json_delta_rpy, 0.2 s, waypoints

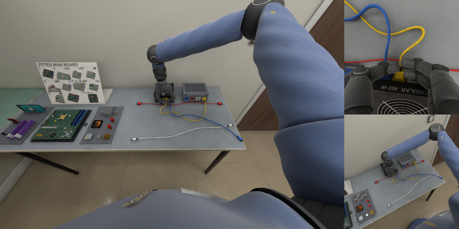R 758 37 838, 3 -9 -100, 1 100 -9, 3, tips 0 -15 159, 15 7 158, -15 14 161. Base. Camera 132 -4 1449, 63 0 -77, -1 -100 0

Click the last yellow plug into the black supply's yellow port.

{"arm": {"position": {"x": 1.9, "y": 0.0, "z": -1.3}, "rotation": {"roll": 0.1, "pitch": 0.0, "yaw": 0.0}, "grip": 0.00, "thumb": {"thumb_x": 0.0, "thumb_y": 8.7, "thumb_z": -4.8}, "index": {"index_x": 0.0, "index_y": -1.0, "index_z": -1.0}, "middle": {"middle_x": 0.0, "middle_y": -7.9, "middle_z": -4.0}}, "base": {"forward": -0.1, "left": 0.0, "turn_left": 0.0}}
